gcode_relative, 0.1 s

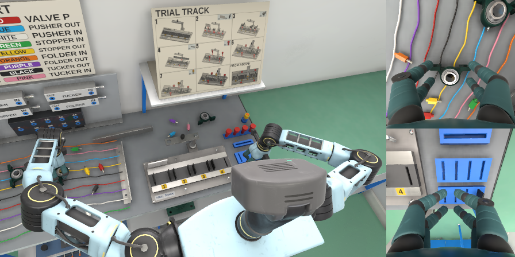R 345 -305 79, -1 -1 -100, 0 -100 1, 11, tips 18 -14 131, 19 14 131, -19 14 131, -19 -13 131. L 506 495 55, -8 19 -98, 93 37 0, 64, tips 19 40 131, 19 -40 131, -19 -40 131, -19 40 131. Base. Camera -3 254 1107, 46 -29 -84, -30 -94 15

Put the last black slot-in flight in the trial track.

T1 G91 G1 X-3.9 Y-16.7 Z-2.8 A0.3 B-0.2 C0.0 S11.1
T2 G91 G1 X0.0 Y0.0 Z0.0 A0.0 B0.0 C0.0 S63.8
